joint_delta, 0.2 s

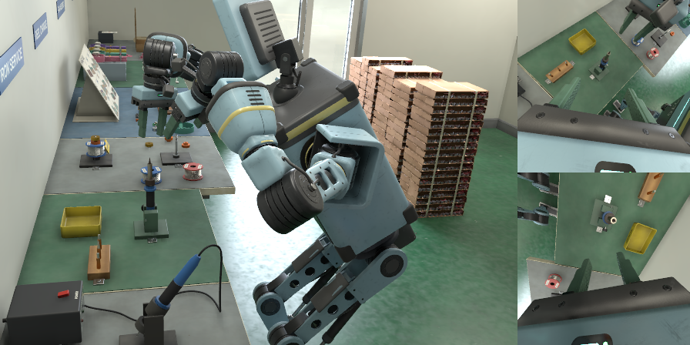R joints 147 14 -84 87 -73 100 134, 499 -21 264, 11 1 -99, 86 51 10, 46. L joints 130 57 -49 116 -66 89 15, 436 193 342, 30 -56 -77, -82 -56 10, 81. Torso joints 323. Base. Camera 567 1409 728, -23 -90 -37, -97 23 6

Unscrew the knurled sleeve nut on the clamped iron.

R494414492382518516517494 L513495467511457531570494 B500500500
